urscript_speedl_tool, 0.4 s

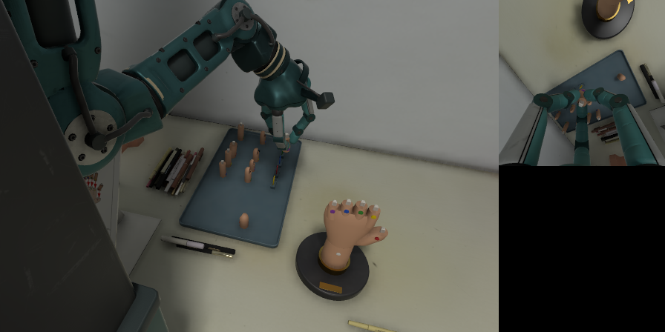R 83 366 485, 18 98 3, -96 18 -22, 9, tips 0 -12 151, 11 6 151, -12 7 151. Base. Camera 553, 2 67 74, 100 -3 0

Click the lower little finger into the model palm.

speedl(in_tool([0.245, -0.066, -0.059, 0.07, 0.19, 0.96]), a=5)
rq_move(234)
set_thumb([0.000, 0.000, 0.000])
set_index([0.000, 0.000, 0.000])
set_middle([0.000, 0.000, 0.000])
set_base([0.000, 0.000, 0.000])
